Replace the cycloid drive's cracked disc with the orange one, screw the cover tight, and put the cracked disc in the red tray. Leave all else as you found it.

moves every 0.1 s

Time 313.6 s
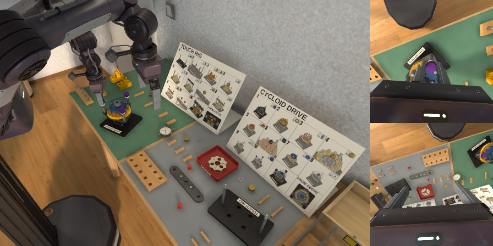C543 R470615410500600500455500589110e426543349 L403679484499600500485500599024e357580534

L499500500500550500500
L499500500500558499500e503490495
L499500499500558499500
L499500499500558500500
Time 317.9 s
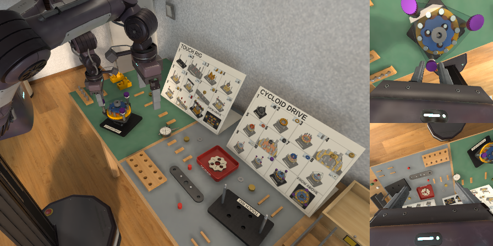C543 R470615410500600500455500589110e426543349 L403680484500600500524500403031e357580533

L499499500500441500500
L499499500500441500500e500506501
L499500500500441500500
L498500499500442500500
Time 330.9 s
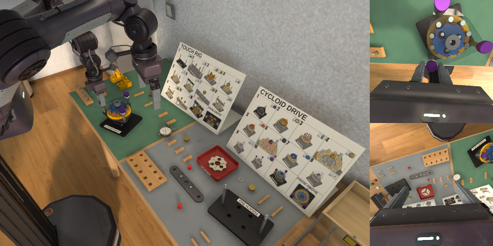C543 R470615410500600500455500589110e426543349 L403680484499600500564500423031e357583534

L499499500500442500500
L499499500500442500500e501498499
L498500499501441500500e503495498
L499499499501441500500
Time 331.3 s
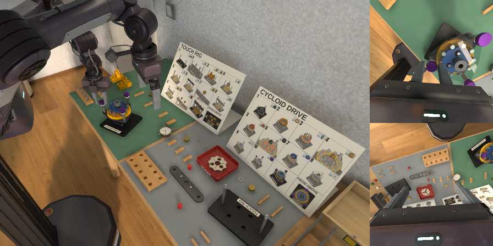C543 R470615410500600500455500589110e426543349 L403680484499600500600501502031e357583534

L498499499500442500500e501500499
L499500500500442500500e501495499
L499500500500441500500
L499499500500441500500
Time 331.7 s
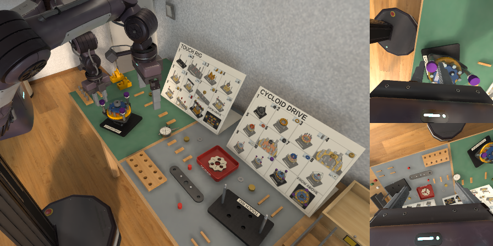C543 R470615410500600500455500589110e426544349 L403680485499600500561500579031e357584535

L498499499500442500500e502497498
L499500499501441500500
L499499499501445500469e502501500
L499500499500466500500
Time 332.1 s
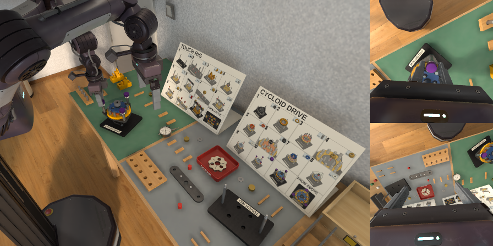C543 R470614410500600500455500589110e426543349 L403680484499600500483500599031e357584534

hold
L499499500
hold
hold
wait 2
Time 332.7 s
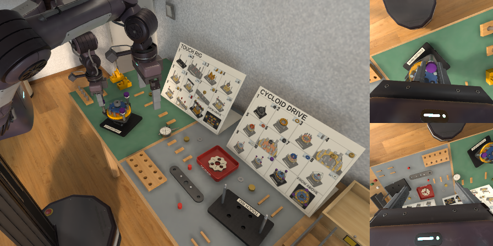C543 R470615410500600500455500589110e426543349 L403680484499600500480500598025e357584535

hold
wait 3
L499498500500524500500
L499498500499549500500e500494499
L499498500499558500500
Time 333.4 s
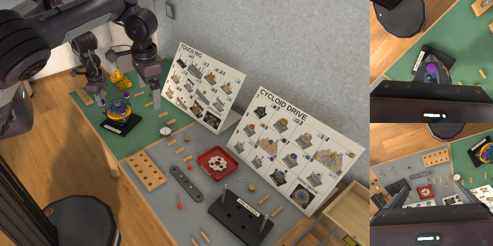C543 R470615410500600500455500589110e426543349 L403680485499600500527500596025e357583534

L499498499500559500500e502489497
L499498499500559500500
L499498499499559500500
L498498499499558500500e502491496
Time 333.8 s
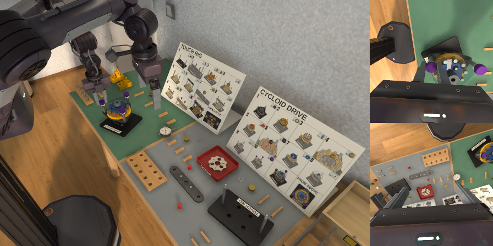C543 R470615410500600500455500589110e426543349 L403680485500600500592500539025e357579533

L498498498500558500500
L498498498500559500500
L498498498500559500500e503492496
L497498498500559500500
